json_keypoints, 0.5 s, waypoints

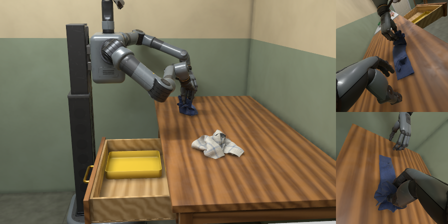R 476 13 874, -9 -10 -99, 63 76 -14, 0, tips 16 37 123, 24 52 125, 6 53 125, -13 47 121. L 547 268 882, 1 -3 -100, -19 98 -3, 60, tips 17 -8 124, 27 -85 125, 6 -85 125, -16 -85 121. Base. Camera 91 -1836 1376, 15 95 -29, 99 -15 1
{"right": {"points": [486.3, 25.7, 993.0, 469.2, 5.8, 875.5, 481.9, 21.0, 872.8], "thumb": [15.8, 37.0, 123.5], "index": [23.9, 52.2, 124.5], "middle": [5.6, 52.6, 124.9], "ring": [-12.6, 47.2, 121.0]}, "left": {"points": [545.8, 271.6, 1001.6, 538.9, 307.7, 880.5, 554.5, 228.8, 882.9], "thumb": [16.6, -7.8, 124.1], "index": [27.0, -84.6, 125.1], "middle": [5.6, -85.0, 124.6], "ring": [-16.0, -85.2, 120.8]}, "base": [0.0, 0.0, 0.000]}

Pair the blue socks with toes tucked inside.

{"right": {"points": [538.2, 82.6, 962.7, 509.6, 47.8, 851.0, 519.2, 64.4, 845.2], "thumb": [20.6, 68.8, 108.1], "index": [22.1, 34.7, 115.9], "middle": [5.6, 42.4, 119.7], "ring": [-13.0, 47.0, 121.0]}, "left": {"points": [545.5, 272.8, 1001.7, 538.4, 309.0, 880.5, 554.2, 229.5, 883.0], "thumb": [16.5, -8.0, 124.1], "index": [27.1, -84.4, 125.1], "ring": [-16.5, -85.2, 120.8]}, "base": [0.0, 0.0, -0.001]}
